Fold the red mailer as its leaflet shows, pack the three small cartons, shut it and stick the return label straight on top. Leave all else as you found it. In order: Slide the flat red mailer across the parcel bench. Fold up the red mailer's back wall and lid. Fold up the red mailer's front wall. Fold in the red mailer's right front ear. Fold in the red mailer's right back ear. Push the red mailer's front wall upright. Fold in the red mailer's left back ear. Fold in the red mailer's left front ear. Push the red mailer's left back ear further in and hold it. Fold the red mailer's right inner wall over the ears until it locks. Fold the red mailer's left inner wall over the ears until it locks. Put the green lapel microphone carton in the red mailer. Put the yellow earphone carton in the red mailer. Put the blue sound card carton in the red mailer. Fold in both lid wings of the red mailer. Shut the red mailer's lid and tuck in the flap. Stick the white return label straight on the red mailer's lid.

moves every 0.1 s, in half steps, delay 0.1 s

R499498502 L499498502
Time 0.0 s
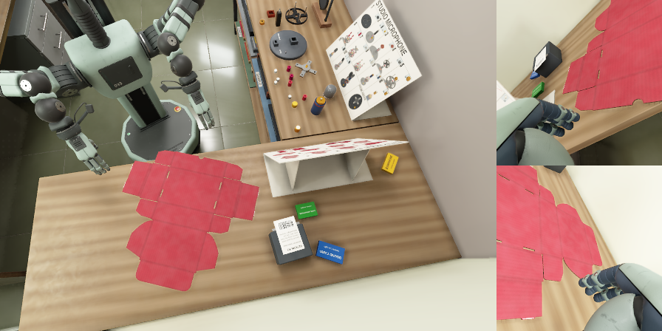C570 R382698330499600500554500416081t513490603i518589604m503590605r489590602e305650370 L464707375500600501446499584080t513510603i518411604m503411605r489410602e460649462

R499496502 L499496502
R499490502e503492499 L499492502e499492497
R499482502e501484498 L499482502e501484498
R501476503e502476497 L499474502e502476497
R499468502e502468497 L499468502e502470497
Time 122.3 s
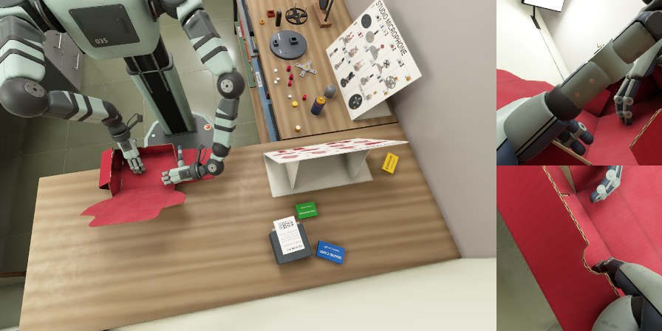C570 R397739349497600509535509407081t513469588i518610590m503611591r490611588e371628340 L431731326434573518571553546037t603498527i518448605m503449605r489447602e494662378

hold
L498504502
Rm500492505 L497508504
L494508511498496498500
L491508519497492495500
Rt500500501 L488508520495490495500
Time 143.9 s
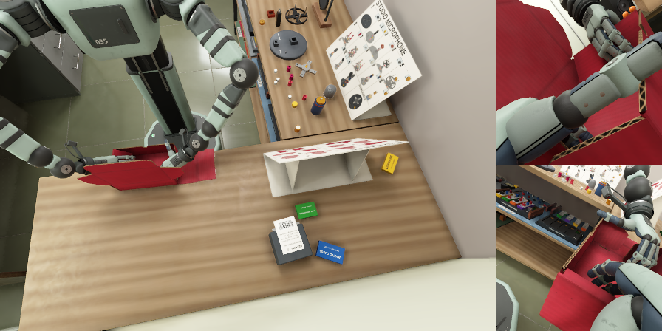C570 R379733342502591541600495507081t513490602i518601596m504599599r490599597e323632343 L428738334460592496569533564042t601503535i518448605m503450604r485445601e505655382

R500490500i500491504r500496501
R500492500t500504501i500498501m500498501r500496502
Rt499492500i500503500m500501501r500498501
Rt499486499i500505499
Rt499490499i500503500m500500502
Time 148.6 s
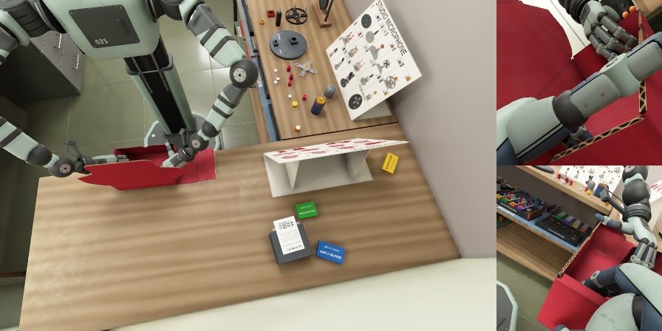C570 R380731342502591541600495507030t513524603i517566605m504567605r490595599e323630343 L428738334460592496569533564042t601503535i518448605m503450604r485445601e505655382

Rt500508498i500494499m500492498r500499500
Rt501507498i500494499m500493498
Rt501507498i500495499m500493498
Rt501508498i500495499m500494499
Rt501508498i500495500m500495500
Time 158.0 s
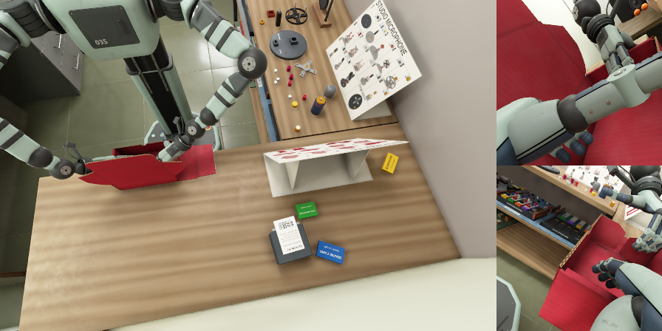C570 R378733342501591540599494511081t513469589i518610589m503611590r489611588e324631342 L427723338461592494564532569046t598507541i518448605m503449606r485445601e512646386

R498506488468502497500e485492506 L520454515498500498500
R496508485464502496500 L554482540495502493500
R500508486466500498500 L571500550495502491500
R502504488473500504500 L560504543495502493500
R502504488478500509500 L549504533497502493500
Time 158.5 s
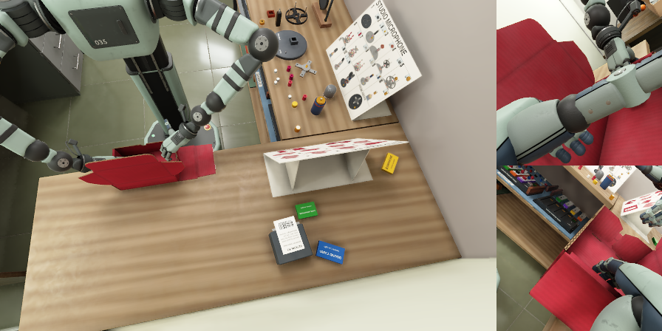C570 R378734338503599515599495511081t513469589i518610589m503611590r489611588e320629344 L437714344465593492566531568045t599506541i518448605m503449606r485445601e521638396

R502504488480500509500 L544504530497502493500
R502504488485500516500 L553504537495502493500
R502502490491500527500 L571504550495502491500
R503502494495500528500 L585504559494502489500
R502506498497500520500 L589506562494502489500
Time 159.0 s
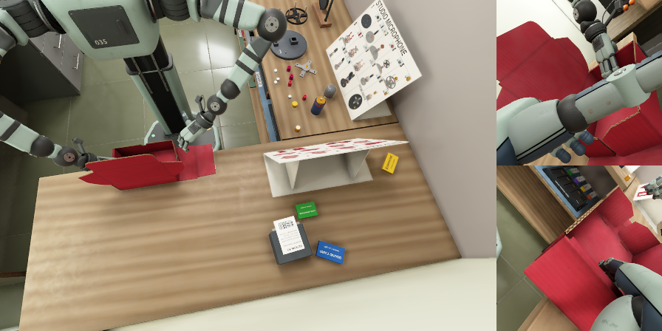C570 R378736333489599499599511511081t513469589i518610589m503611590r489611588e325625342 L452715354471595488569529566045t599506541i518448605m503449606r485445601e527635412

R500508500498500510500 L587508561494504489500
R498508500 L583510561494504489500
R498508502m500500501 L575522561495502491500
L568540564
L562554565500500498500
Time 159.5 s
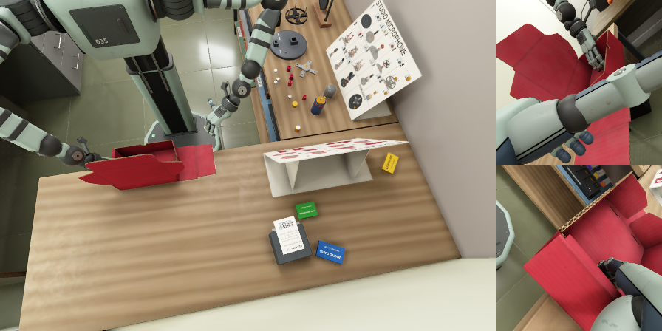C570 R379737333481598497597520511081t513469589i518610589m504611590r489611588e330624340 L476718370479596483573527562045t599506541i518448605m503449606r485445601e529631439

R498506502 L558562565
L542548552
Rm499500502 L516522525
hold
hold
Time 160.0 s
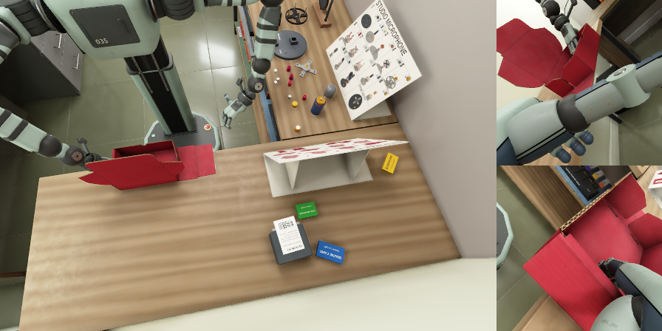C570 R379737333481598497598519511081t513469589i518610589m504610590r489611588e330624340 L489730385480596483574526562045t599506541i518448605m503449606r485445601e528632443

L498498500
R497508504
R497512504
hold
Rm498501502
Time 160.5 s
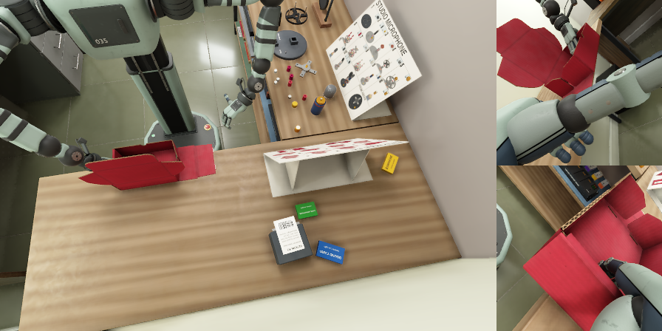C570 R379737333482598497598518511081t513469589i518610589m504610590r489611588e329625340 L488730385480597483574526562045t599506541i518448605m503449606r485445601e528632443

hold
hold
Lt501497501i500496501m500499500
Lt501478507i501478501m499488503r499496501
R498512502 Lt492448515i503454493m499460503r499485503
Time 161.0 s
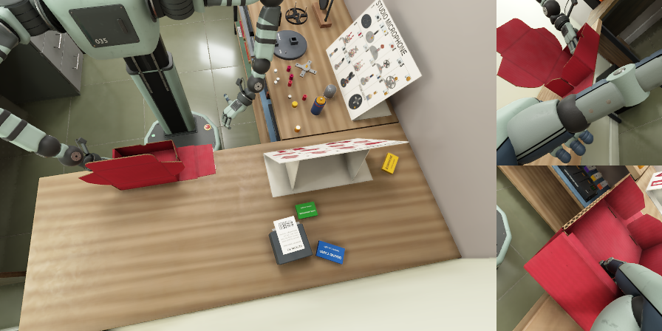C570 R379737333483599497598517511081t513469589i518610589m504611591r489611588e329625340 L488730384480597483574526562043t600503543i518445606m503448606r485445601e528632443

Lt470428518i504445482m500437491r497458498
Lt447428514i503456478m502442482r500445486
Li502476483m502464481r501452479
Li501489490m501485488r503473482
Rm497501501 Lt487493500i500495494m500493493
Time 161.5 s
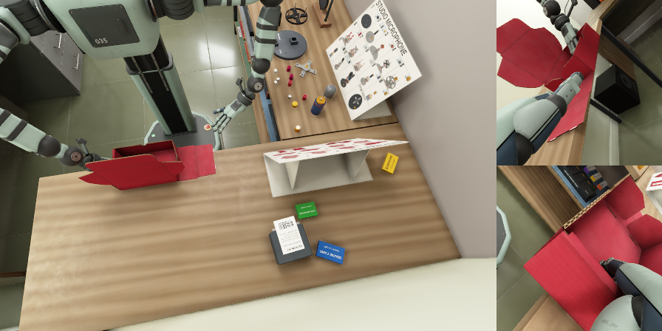C570 R379737333483599497598517511081t513469589i518610589m504611591r489611588e329625340 L488730384480597483574526562024t555417563i522383586m503378593r484385589e528632443

Lt495498500m500495494r501496496
L506510487503504494500
L516530464511510486500
L518548456513512484500
L511562469510508489500t500499499
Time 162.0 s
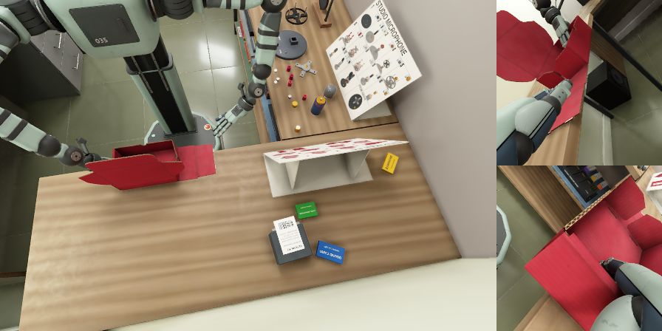C570 R379737333483599497598517511081t513469589i518610589m503611590r489611588e329625340 L491734380486598488578518560025t547413563i522380581m503372586r485378582e529633437

Rm498501502 L502570486e492540426
R497510504 L492572497
L472556495
Rm497501502 L448526485498500502500t501500500
L448506485
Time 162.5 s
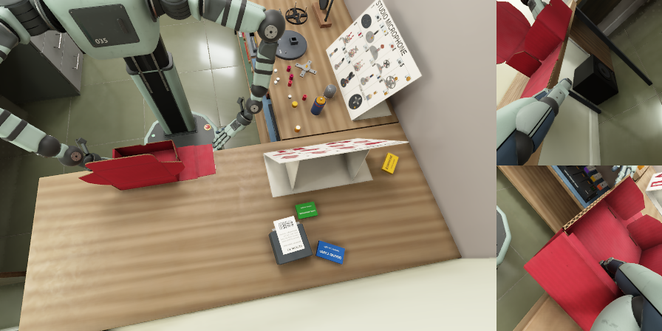C570 R379737333483599497598517511081t513469589i518610589m503610591r489611588e329625340 L488751376488599492580514558024t547412562i522380581m503371586r485378582e527642417

L473500493498500502500
Lt498499500m500500501
Lt497499501
Lm501500500
Lm500499499
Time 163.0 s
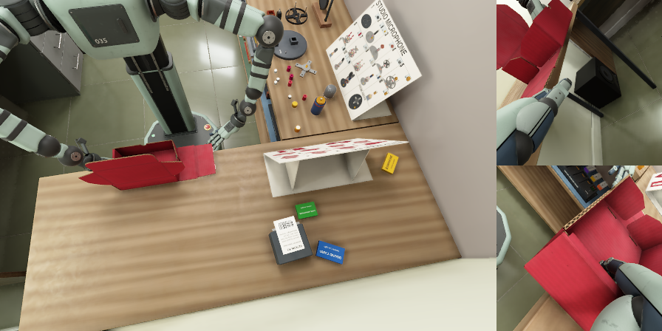C570 R379737333483599497598517511081t513469589i518610589m503611591r489611588e329625340 L483751375487599491580516558024t546412562i522380581m503371586r485378582e526645414

Rm498501501 Lt500501500m500499499
L502498498t501500500m500499499
Lm500501500
hold
Lm500501501
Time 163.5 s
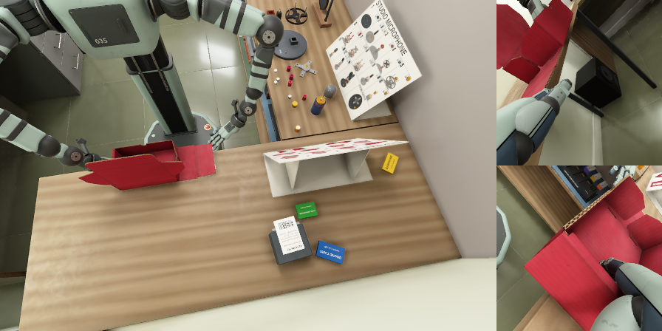C570 R379737333483599497598517511081t513469589i518610589m503611591r489611588e329625340 L483751374487599490580516558024t546413563i522380581m504371586r485378582e526644414

Lm500499499
Rm498501501 L500496500
L500474500498500502500
L498450498495500505500
L491440490494504509500
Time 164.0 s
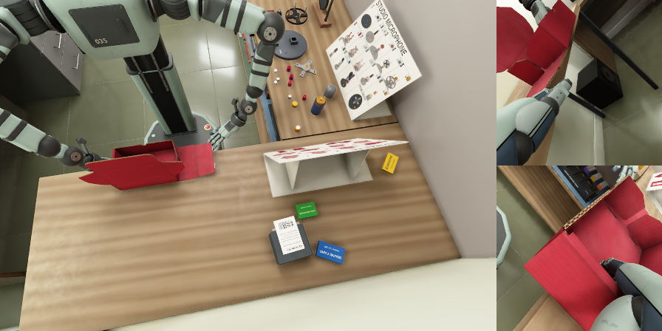C570 R379737333483599497598517511081t513469589i518610589m504611591r489611588e329625340 L483747374486598489580517558024t546413563i522380581m504371586r485378582e526643416

L485438481494510511500
L475430467494516509500
L467422458497522506500
L465436458498524502500e500484488
L466456460500522500500
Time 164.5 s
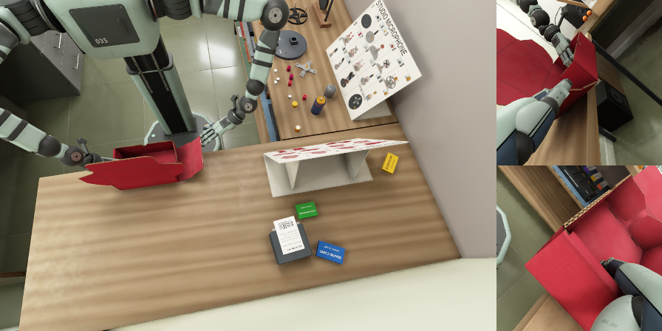C570 R379737333483599497598517511081t513469589i518610589m503611590r489611588e329625340 L477729366478597487585526546024t546413563i522380581m504372587r485378582e529634420

L466466464502522500500
L462466459500522500500
L443468452500528500500
Rm499500501 L424474447500530500500m499498498
L424484459500520500500m499498498
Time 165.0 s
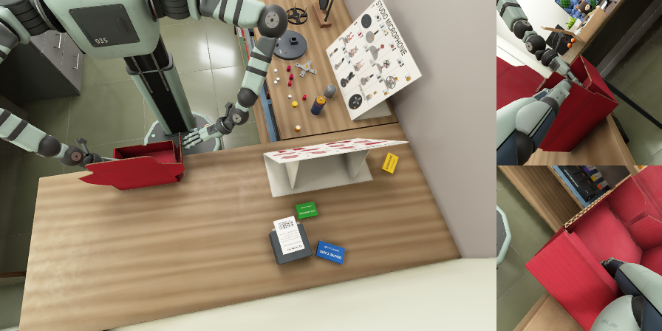C570 R379737333483599497598517511081t513469589i518610589m503611590r489611588e329625340 L462719353475597494594526522024t546413563i522380581m504372586r485378582e524631402

Rm499500502 L439494480m499498498
L464498496m499498498
Rm498499503 L488498502m499498497
Lm500499498
hold
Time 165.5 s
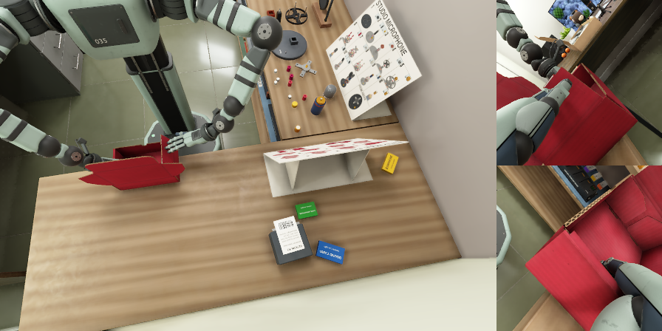C570 R379737333483599497598517511081t513469589i518610589m503611590r489611588e329625340 L454718350475597495595526519025t546413563i522380581m503370585r485378582e522632396

Lm501500499
Lm501499498
Lt509507504i499504505m501502502
Lt519528517i498512513m500508507r501505505
Rm499499503 Lt512553532i497520517m500521514r502513512
Lt484572538i496526518m500531515r504525517
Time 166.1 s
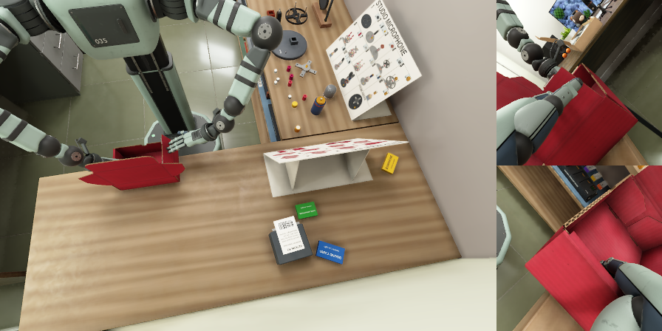C570 R379737333483599497598517511081t513469589i518610589m503611590r489611588e329625340 L454718350474597495595526519032t560427572i521386589m503377593r486381585e522632396

Lt452574526m500530510r503524514
Lt457550512i499512506m500518503r502516508
Rm499498502 Lt470528499r501509503
Lt488511497m500503500r501505502
Lt493505498
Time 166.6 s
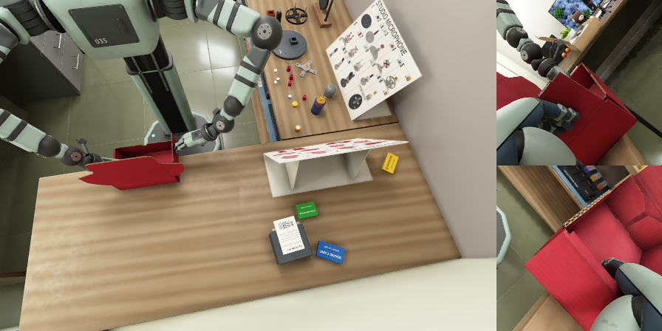C570 R379737333483599497598517511081t513469589i518610589m503611590r489611588e329625340 L454719350475597495595526519080t516509604i518410604m503411605r489409602e522632396

Lt497496501i500502501m500502500r500503500
Lt498491501i500505501m500505500r500505500
Lt499488501i500509501m500508500r500508500
Lt500488500i500510500m500510500r500510500
Lt500496500i500510500m500510500r500511500
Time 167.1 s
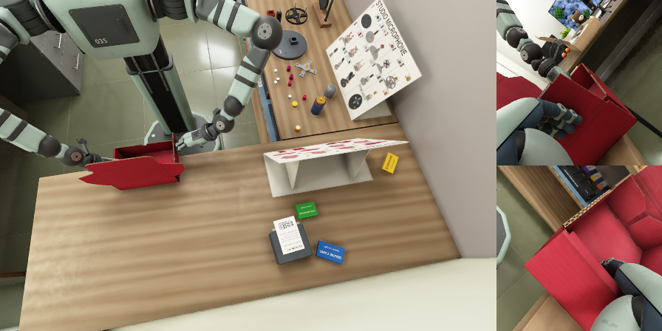C570 R379737333483599497598517511081t513469589i518610589m503611590r489611588e329625340 L454719350475597495595526519069t513500605i518418605m503418605r490416602e522632396

Rm500498503 Lt500496500i500505500m500505500r500510500
Lt500497500i500506500m500505500r500504500
Lt500494500i500502500m500499500r500503500
Lt500489500i500505501m500502500
Lt501484499i500508500m500504500
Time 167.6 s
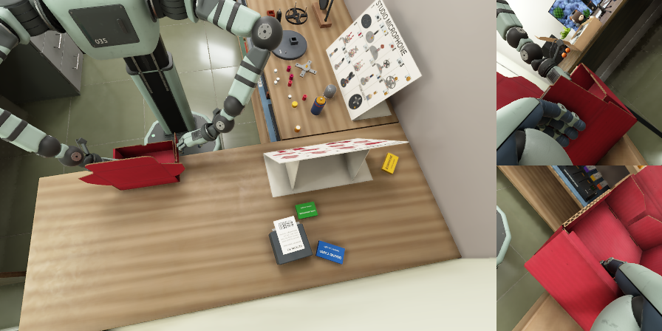C570 R379737333483599497598517511081t513469589i518610589m504611590r489611588e329625340 L454719350475597495595526519053t513492605i518427605m503426605r490427602e522632396

Lt500502500i500501500m500502500
Lm500501500
Rm499498504 L496498499
L475494494499502506500t500505500
L449488487498502510500
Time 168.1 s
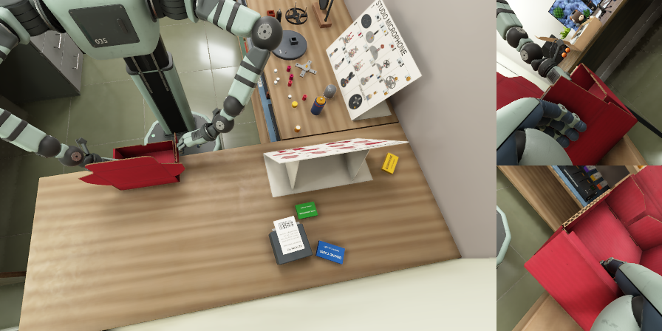C570 R379737333483599497598517511081t513469589i518610589m504611591r489611588e329625340 L453718350474596495595526519050t513492605i518429605m503429605r490428602e522632396

L438484485498502510500
L438484485499502508500
L443488488500502498500e479508468
Rm499499502 L450496494502500486500m500497500
L456504495504500478500i500494500
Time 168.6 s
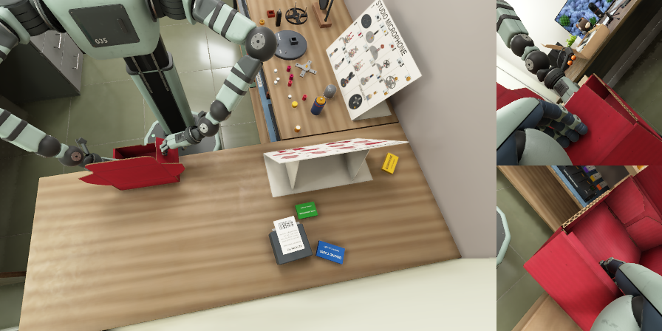C570 R379737333483599497598517511081t513469589i518610589m504610592r489611588e329625340 L438715346471595495594530517049t513493605i518433605m504430605r490428602e517634389

L462512496504500476500i500494500
L472518497504500476500i500494500
L482520499504500476500i500495500
L490522498504500476500m500501500
L494524499504500478500
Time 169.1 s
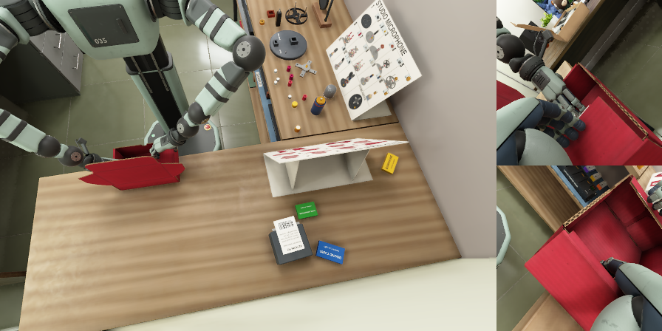C570 R379737333483599497598517511081t513469589i518610589m504611591r489611588e329625340 L431719346492600499598508518053t513493605i518426605m504428605r490428602e509631378

L500528500502500486500i500502500
L506532501
L510532504t500499500i500501500
L514530502i500501500m500499501
L514526502i500501500m500499501
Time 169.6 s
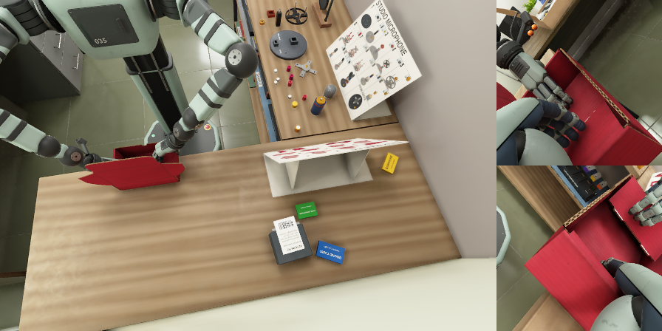C570 R379737333483599497598517511081t513469589i518610589m503611591r489611588e329625340 L432727346500600500598500518052t513493605i518427605m503429605r490428602e504633373

Rm499497502 L514524502
L512514502
L506506501
Rm499497503 Li500501500
hold
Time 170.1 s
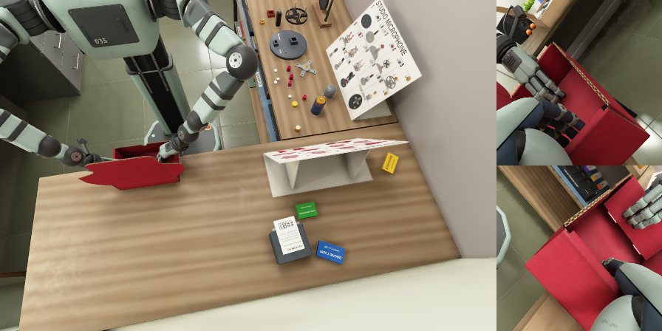C570 R379737333483599497598517511081t513469589i518610589m503611590r489611588e329625340 L434730346500600500598500518053t513493605i518428605m504427606r490428602e504635374

L502502500t500499500r500502500
Rm499497504 L502504498510498502500t500496500i500501500r500505500
L504506499520498503500i500501500
L504506503522500502500t500496500i499500500r499500500
L502506511524500500500t500496500i500499500r500499500
Rm499497504 L500504514524500502500t500496500r500499500
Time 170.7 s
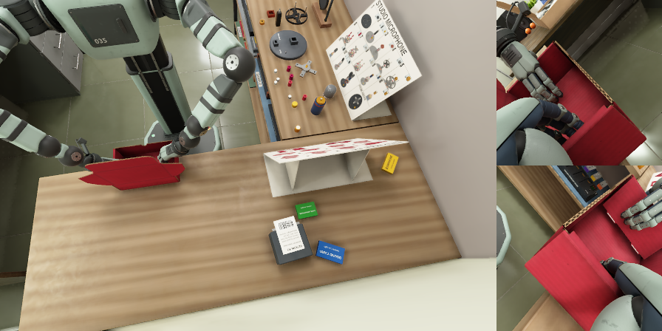C570 R379737333483599497598517511081t513469589i518610589m503611590r489611588e329625340 L434731346498599513598499518048t513489605i517428605m503428606r489430602e502636372

L502504514524500502500t500496500e489512494
L502502512524500504500t500496500r500501500
L504500513522500504500t500496500r500501500
L504500511519500505500r500501500
L502502511517500507500t500497500r500501500
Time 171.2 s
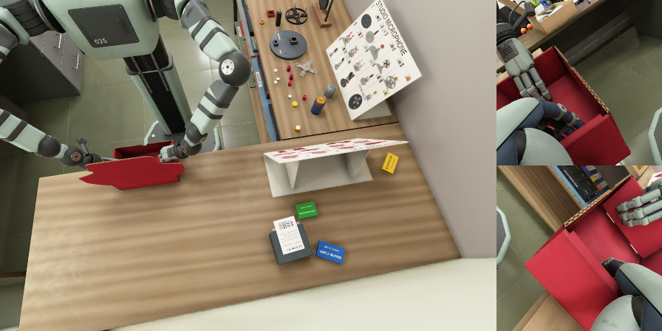C570 R379737333484599497598517511081t513469589i518610589m503611591r489611588e329625340 L434731350495594533598498518043t513483605i518428605m503427606r489427602e499638370

L503502507512500504500t499497500
L506502503t499497500r500501500
Rm499496503 L506502503500500502500t500497500r500501500
L506502503499500504500t500497500
L504500503499500504500t500497500m500500499r501501500
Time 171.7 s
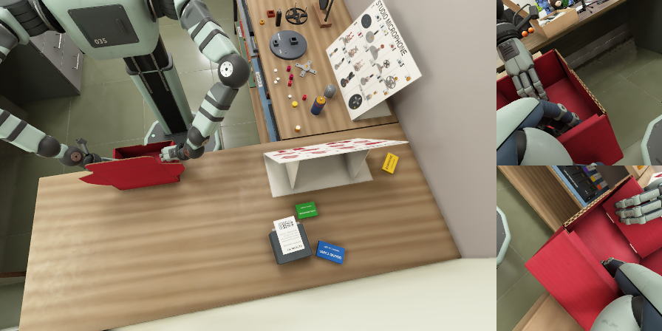C570 R379737333484599497598517511081t513469589i518610589m503611591r489611588e329625340 L435732351492591540598501518039t513479605i518428605m503427606r489426602e498639370

L502500500499500504500t500497500r501501500
L502500500499500506500t500497500
L504500501t500497500r500501500
L504500503499500504500
Rm499496504 L504500503499500504500t500498500r500501500
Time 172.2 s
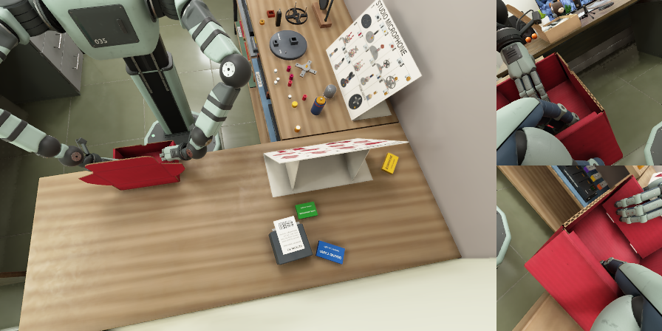C570 R379737333483599497598517511081t513469589i518610589m503611590r489611588e329625340 L435732351488591539598505518035t513475605i518428605m503426605r489425602e499640371

L502500500499500504500t500497500m500501500
L502500500497500506500t500497500m500501500
L502500500497500506500t500497500r500501500
L502498502499500504500t500497500
L502498500t500498500m500501500
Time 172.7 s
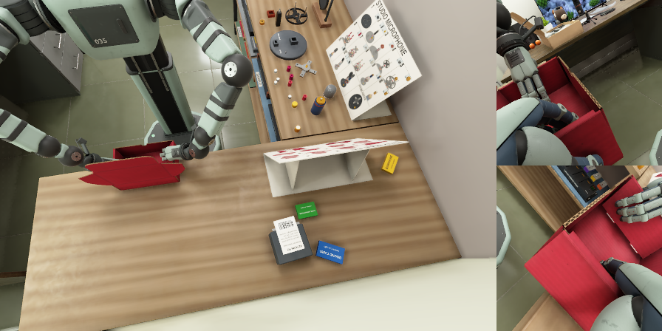C570 R379737333483599497598517511081t513469589i518610589m503611591r489611588e329625340 L435732351484591538598510518032t513472605i518428605m503426605r489424602e500641372

Lt501490496i500507500m500504500r500503500
Lt502479490i500514499m500508499r500504500
Lt504472485i499519498m500511499r501506500
Lt503474486r500505500
L494496499t503475487i500515497m500507499r500505500
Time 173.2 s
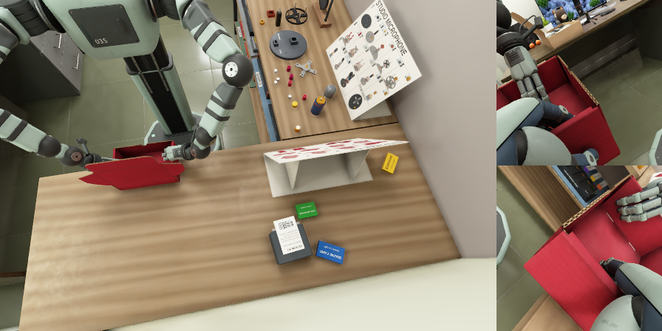C570 R379737333483599497598517511081t513469589i518610589m503610591r489611588e329625340 L436732352484591538598510518019t513465602i517435605m503432605r490429602e501641372

Lr500505500
Rm499498503 L494496499499500504500i500515497
Lr500504500
Lr500504500
L494496499
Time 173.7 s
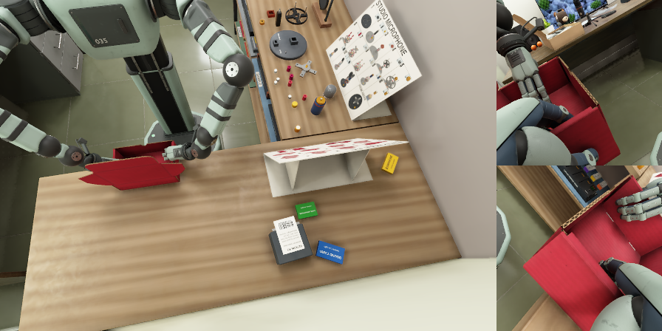C570 R379737333483599497598517511081t513469589i518610589m503610591r489611588e329625340 L436732352483591538598511518017t513465603i518436605m503434605r489432602e501642373

hold
Rm499499503
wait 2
L496496499499500508500
L498494500496500512500
L498494500496500510500r500504499
Rm499499502
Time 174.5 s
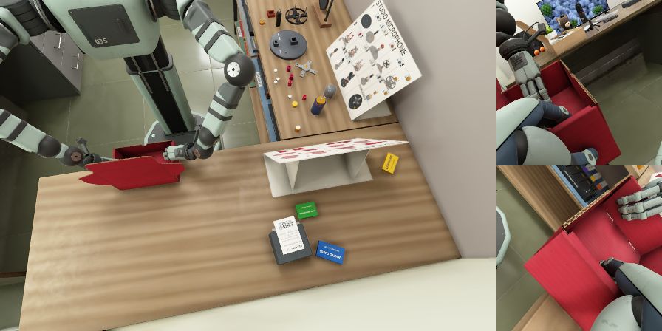C570 R379737333484599497598517511081t513469589i518610589m504611591r489611588e329625340 L437732352478590537597516518017t513464603i518436605m503434605r489433602e502643374

Lt503477488
hold
hold
L498494498499500508500
L498492498498500512500
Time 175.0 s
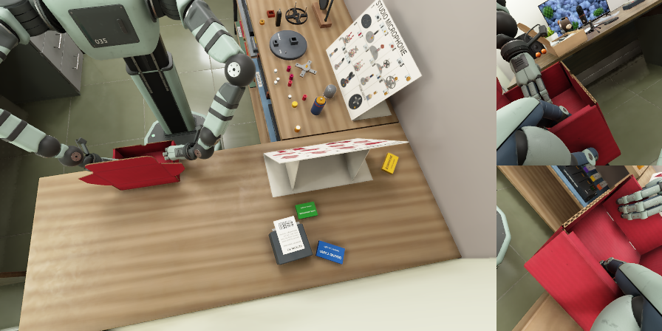C570 R379737333483599497598517511081t513469589i518610589m504611591r489611588e329625340 L437732352477590537597517518016t513464603i518436605m503434605r489433602e502643374

L498492500
Rm498498502 Lt502479489i500515497
Lt502478489i500516496m500506499r500504500
Lt502478489
hold
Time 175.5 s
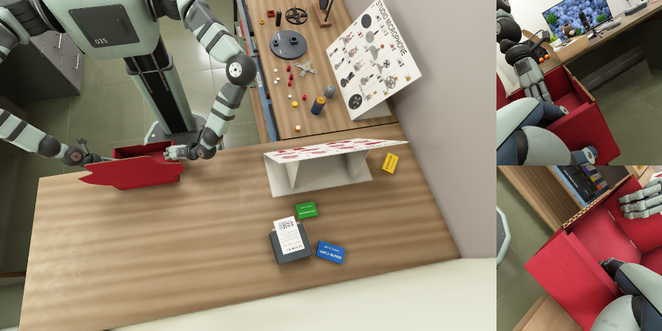C570 R379737333483599497598517511081t513469589i518610589m503611590r489611588e329625340 L437732352474589536596521518013t513463603i518437605m503436604r489435602e503644375

Lt502477488r501503500
Lt502478488r501503500
Rm499499503
Lr500503499
Lr500503499
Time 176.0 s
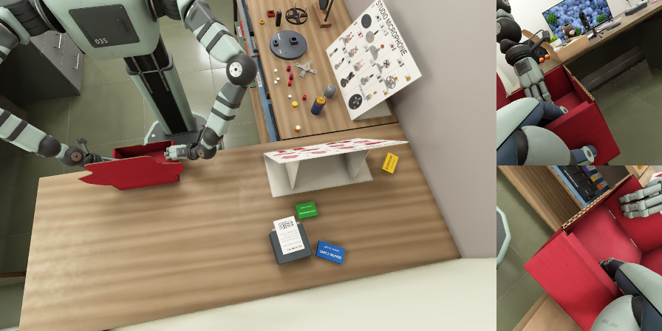C570 R379737333483599497598517511081t513469589i518610589m503610590r489611588e329625340 L437732352474589536596521518010t513462603i518439605m503438604r490437602e503644375

Lt502479489
hold
Lt502477488i499515496m501505498
hold
hold
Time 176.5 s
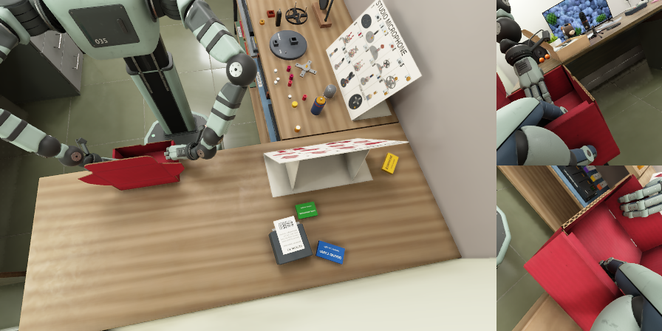C570 R379737333483599497598517511081t513469589i518610589m503610590r489611588e329625340 L437732352474589536596521518009t513461603i517440605m504439604r490439601e503644375

Rm499500503 Lm500503499r500502500
L492494497
hold
Lt502479489i500512496
L490494496501500494500t501485493i501508497m500499500
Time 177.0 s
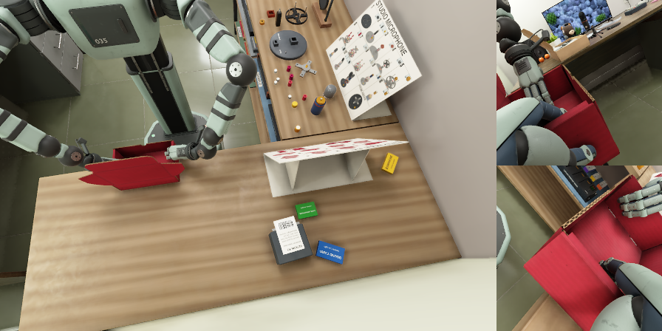C570 R379737333483599497598517511081t513469589i518610589m503611591r489611588e329625340 L437732352474589537596521518006t513461603i517443604m504441603r490440601e503644375

L487494496503500480500t501489495i501506498
L484494497504502476500t501490496i500503499m500497501
Rm498500502 L484496497504502476500t500491497i500502500
L484500497504500478500t500491497i500501500
L484502497503500482500t500491496i500499500
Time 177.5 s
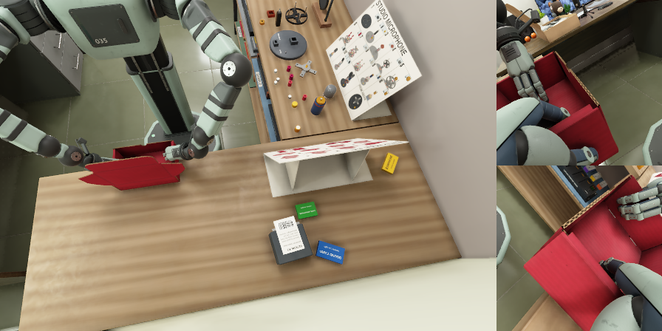C570 R379737333483599497598517511081t513469589i518610589m503610591r489611588e329625340 L437732352491591540598502518010t513464604i518444604m504438604r490441601e499640371

Rm499500501 L488502498502500488500t501487495i500499500
Lt501487495m500499501r500500501
L490500500t501487495
L490500500t501488495
Rm499501502 Lr500501500
hold
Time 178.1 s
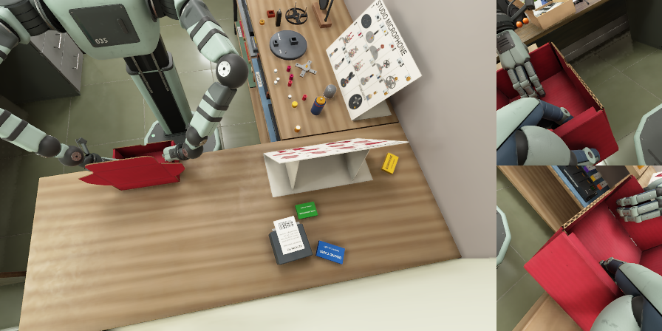C570 R379737333483599497598517511081t513469589i518610589m503611591r489611588e329625340 L436732351498591541598494519012t514465604i518443604m504437605r490441602e496638368

Lt500488496
Lr499500500
hold
Li500499500r500499500
Lt501482492i500503499m500502499
Lt503473486i500509498m500505499r500501500
Rm499501501 L490500500t504469482i499511497m500506498r500503499
L488498500497500508500t503469482i499510497m500506498r500504499
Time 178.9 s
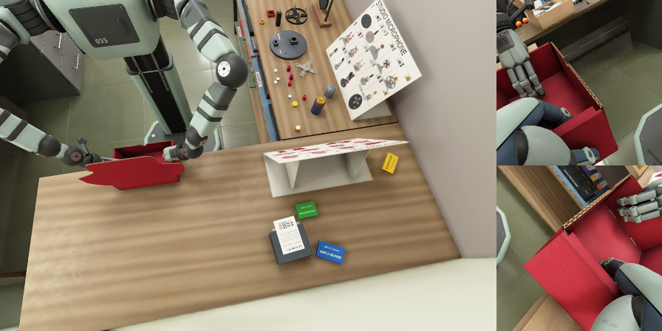C570 R379737333483599497598517511081t513469589i518610589m503611591r489611588e329625340 L436732351498591541598494519008t514464604i518446603m504440604r489441602e496638368

L490496498496500513500t503470484i499511497r500504499e512514512
L496494499495502515500t503473485e514516513
R495510505501500508500m501498502 L498494500497500516500i500514495
Rm501496503 L498492500497500516500r501505499
Rm501494504 L498492498495500515500i500516494
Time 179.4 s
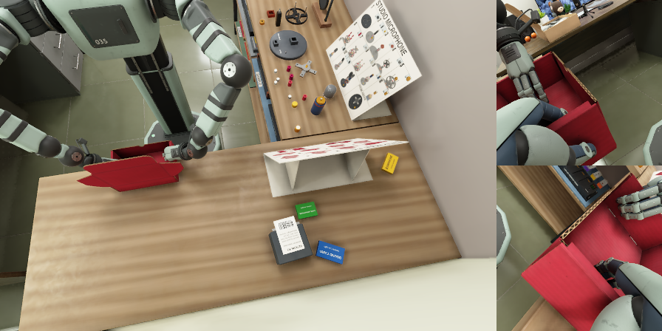C570 R379737333483598497598517511081t513469589i518610589m502615588r489611588e329625340 L436732352487591539598506518004t514459603i517443604m504442603r489442602e500640371

Rm502493505 L500494498496500513500
Rm502492505 L502496500498500514500t502476486r500503499
R495510505m502492506 L502494500497500516500
Rm502491506 L504494501496500513500
Rm502490506 L504494501496500510500
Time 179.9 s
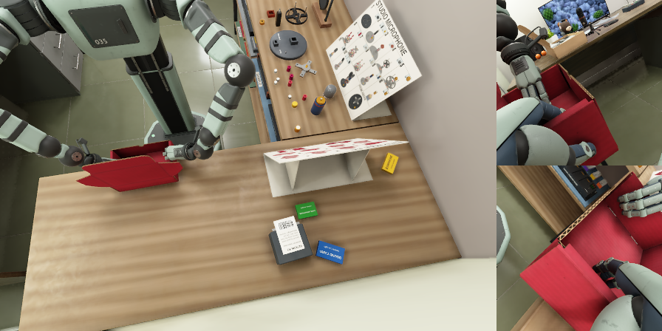C570 R379737332483599497598517510081t513469589i518610589m503615588r489611588e329625340 L436732352476590537597519517004t514459603i517443604m504442604r489443602e502643374

Rm502489507 L504496501499498506500
hold
Ri500499501m502488508
Rm502487508
Rm502486508
R491506507t500503503i500497503m501490507r500497503 L500494500500496502500t501477487r500504499
R491494507t500506506i500494505m500489508r500493505 L490496498501494496500
